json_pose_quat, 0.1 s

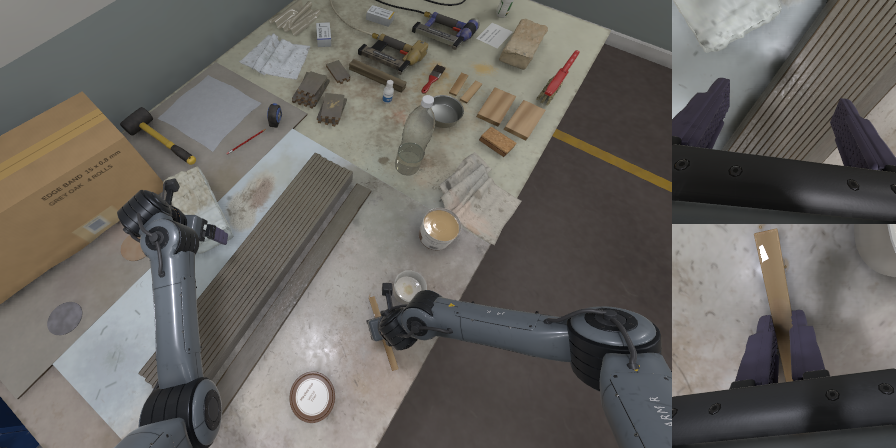R 374 -123 18, 21 6 -97, 27 -96 0, 17. L 548 326 207, 19 -13 -97, -8 -99 12, 94. Base. Head 0 64. Camera 222 0 950, 44 0 -90, 0 -100 0
{"right": {"position": [0.374, -0.123, 0.018], "rotation": [0.015, -0.984, -0.137, -0.111], "gripper": 0.017}, "left": {"position": [0.548, 0.326, 0.207], "rotation": [0.063, 0.992, -0.036, 0.099], "gripper": 0.094}, "base": [0.000, 0.000, 0.000], "head": [0.000, 1.116]}

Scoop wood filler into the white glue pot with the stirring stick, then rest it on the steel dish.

{"right": {"position": [0.375, -0.123, 0.013], "gripper": 0.000}, "head": [0.002, 1.116]}
